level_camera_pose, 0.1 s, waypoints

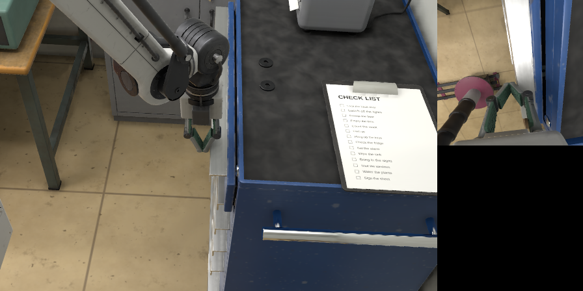R 15 788 717, 5 100 -1, 100 -5 -2, 0. Camera 1708, 4 74 67, 100 -6 0
R504697429505600499600495498000

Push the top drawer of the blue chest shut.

R508698429505600499600495498000
